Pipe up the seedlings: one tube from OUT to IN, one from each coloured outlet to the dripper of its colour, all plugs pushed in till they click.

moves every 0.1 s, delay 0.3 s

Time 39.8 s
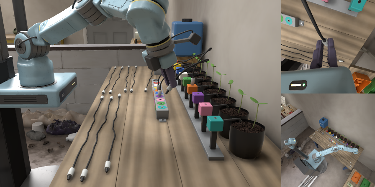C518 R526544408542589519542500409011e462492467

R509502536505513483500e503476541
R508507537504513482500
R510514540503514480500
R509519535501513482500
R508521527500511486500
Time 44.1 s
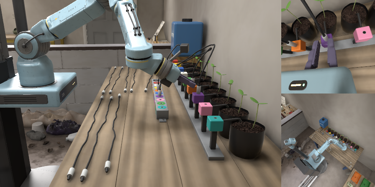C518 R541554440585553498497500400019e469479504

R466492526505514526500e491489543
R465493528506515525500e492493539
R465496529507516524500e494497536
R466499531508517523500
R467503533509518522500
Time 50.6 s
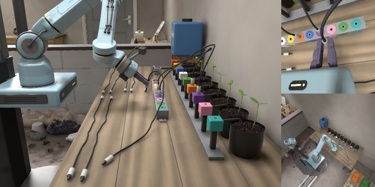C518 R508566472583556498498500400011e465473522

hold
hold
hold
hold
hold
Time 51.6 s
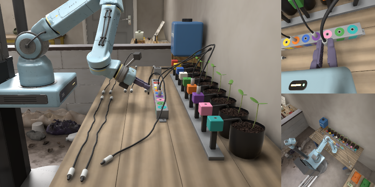C518 R508567470588547500500500400011e468476516

hold
hold
hold
R513501500
R525503500
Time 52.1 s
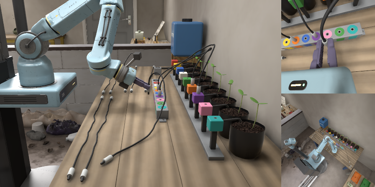C518 R508567470588547500500500400011e468476516

R528507501
R522510500
R513510500
R505508500
R500507500
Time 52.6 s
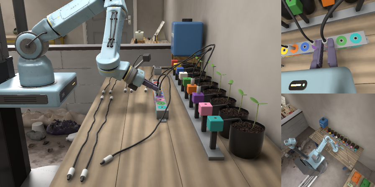C518 R519570470588547500500500400011e470481519

R500508500
R500509500
R500510499
R500510499500500500500
R500511499
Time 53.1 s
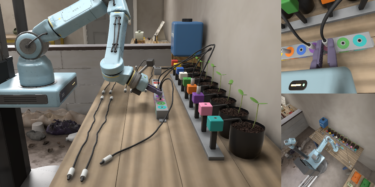C518 R520573470588547500500500400011e472484518

hold
R501508499
hold
hold
R501504499
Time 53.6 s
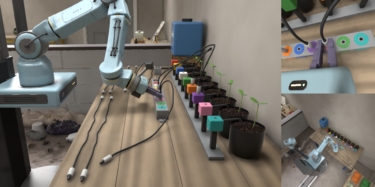C518 R520575470589545501500500400011e474486516

R501501499
R501500499
hold
hold
R500500499500500500514
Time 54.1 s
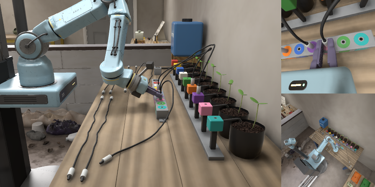C518 R520575470588547500500500400011e473486517

R500500499500500500508
hold
hold
hold
hold
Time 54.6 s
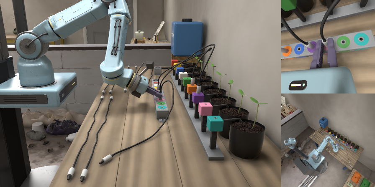C518 R520575470588547501500500400011e473485517

hold
hold
R494495500
R483487498500500502500
R476483494500500508500e488480507
R475485489500500518500e491486522
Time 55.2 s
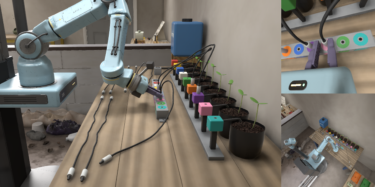C518 R520575470588547500500500400019e473485517

R479488484500499524500e495494527
R484492478500499526500e499499515
R488496472500499526500e502503501
R489497467499498526500e505507492
R488498464499497527500e508512486
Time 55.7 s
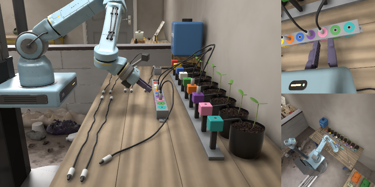C518 R508568465573569501502500400019e469479524

R487498461499496528500e511518480
R486498460498494528500
R486498458497493528500
R485497454497492528500
R484497450496489527500
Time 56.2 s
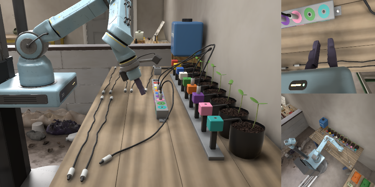C518 R502566448535593502506500400019e472483518

R483496448495487525500e507533462
R483497448494485522500e505533464
R483497446494483519500e501530465
R482499446494481515500
R482502446494479513500
